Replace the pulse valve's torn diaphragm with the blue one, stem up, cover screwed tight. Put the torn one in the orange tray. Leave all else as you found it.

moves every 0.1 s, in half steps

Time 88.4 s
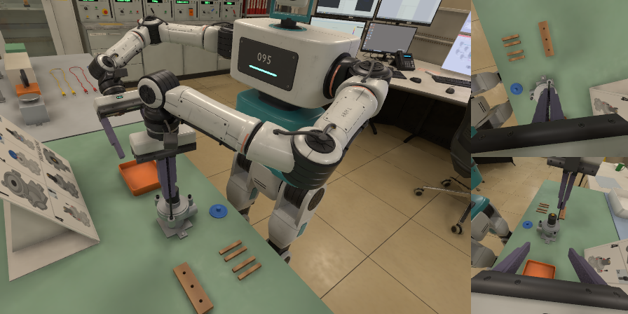C535 R440611410548571448427500432100e426548517 L468614370500600500409500458004e536560341

L506500501500616500500
L508500500500616500500
L508500498500616502500
L507500496500616502500
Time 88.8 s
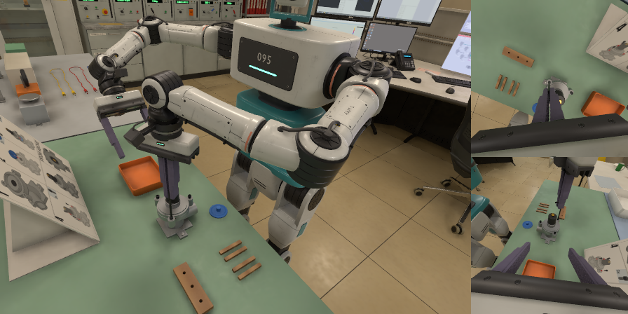C535 R440611410548570448427500432100e426549517 L470614369500600500410500544004e538558339

L505500497500616500500
L505500495500618500500
R500500500 L505498493500618500500
L503498493500616500500
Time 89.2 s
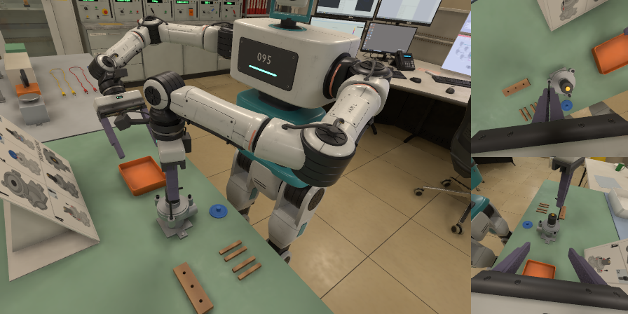C535 R440611410548571448427500432100e426549517 L471614368500600500478500598004e539556338

L500500492500616500500
L498500492500618500500
L496500493500618500500
L494500493500616500500
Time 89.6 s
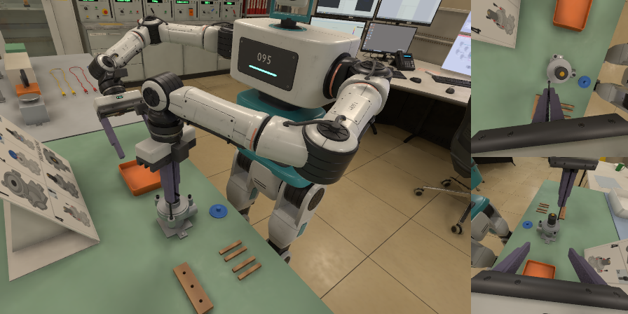C535 R440611410548571448427500432100e426548517 L470614366500600500562500578004e539555338

L495500495500616500500
L493500497500618500500
L492500500500618500500
L492500500500616500500
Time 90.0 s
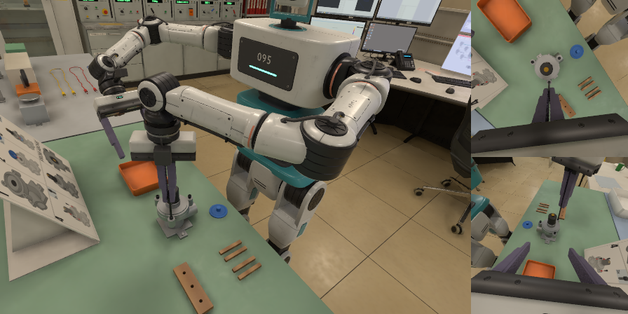C535 R440611410548571448427500432100e426548517 L469614366500600500600500500004e538553338

L494500499500616500500
L494500501500618500500
L493500504500616500500
L493500506500604500500
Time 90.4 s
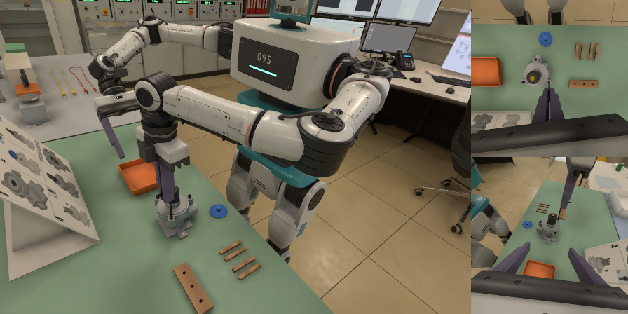C535 R440611410548571448427500432100e426548517 L467614366500600500564500423004e537552339

L497500505500588500500
L499500504500560500500
L498500502500534500500
L500506500500514500500
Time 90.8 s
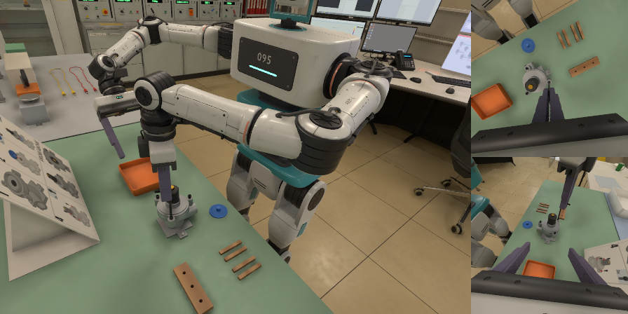C535 R440611410548571448427500432100e426548517 L467614367500600500529500404004e536552339

L500510500500504500500
L500508500
hold
hold
L503502497500450500500
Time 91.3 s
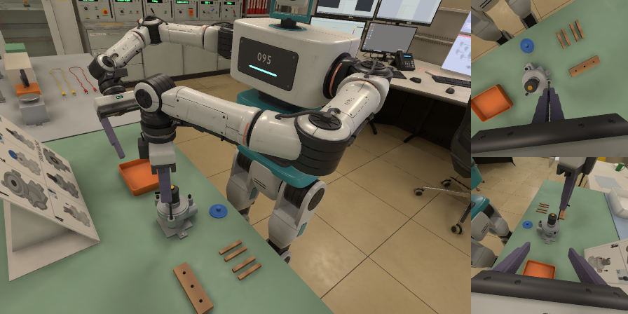C535 R440611410548571448427500432100e426548517 L467615367500600500529500404004e536552339

L505502495500400500500
L507502494500386500500
L507502494500384500500
L507502496500384500500
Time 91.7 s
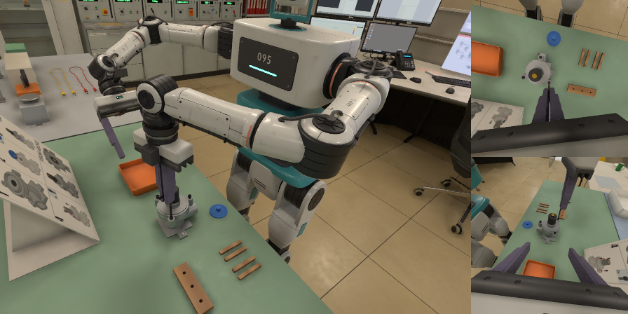C535 R440611410548570448427500432100e426549517 L468615366500600500589500455004e538553338

L508502498502384500500
L508502500502384500500
L509502502500384500500
L507502503500384498500e500516502
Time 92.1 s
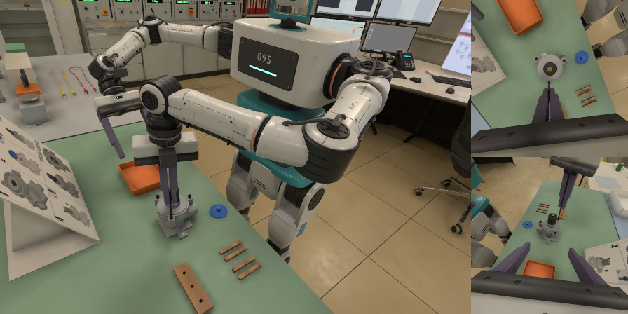C535 R440611410548571448427500432100e426549517 L470615366499600500591501541004e539554337

L505502505500384498500
L505502505500384500500
L504502507500384500500
L501502506502382500500
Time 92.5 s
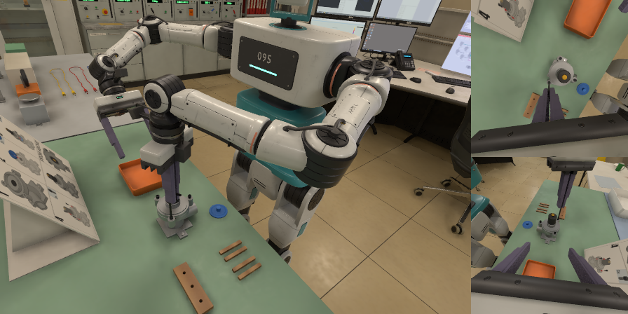C535 R440611410548571448427500432100e426548517 L471615367500600500526500597004e539557338

L502502508500384500500
L499502506500384500500
L497502507500384498500
L495502505502384498500
